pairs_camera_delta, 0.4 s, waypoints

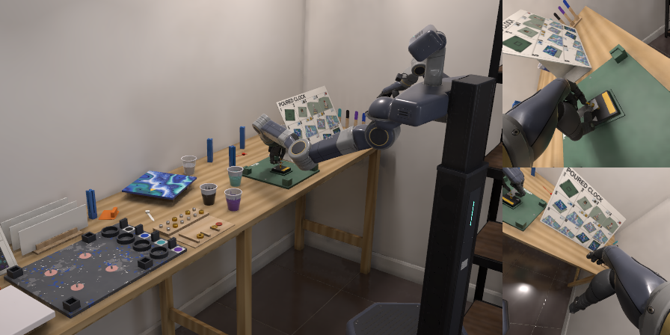R 598 -249 2486, 0 93 36, -69 -26 67, 96, tips 15 -12 123, 21 106 124, 4 106 125, -13 107 122, -28 104 102. L 113 -19 2491, -4 91 42, -55 33 -77, 8, tips 17 -30 107, 18 -63 109, 6 -45 63, -10 -43 55, -22 -42 50. Base. Camera 934, 0 -93 -36

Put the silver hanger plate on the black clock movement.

R: position x=+0 y=+0 z=+0 rotation rx=+0.1 ry=+0.0 rz=+0.0 thumb thumb_x=+0 thumb_y=+0 thumb_z=+0 | L: position x=+0 y=+10 z=+4 grip=-8 thumb thumb_x=+1 thumb_y=-13 thumb_z=-8 index index_x=+3 index_y=+15 index_z=-9 middle middle_x=+0 middle_y=+0 middle_z=+0 ring ring_x=+0 ring_y=+1 ring_z=+1 little little_x=+1 little_y=+0 little_z=+0
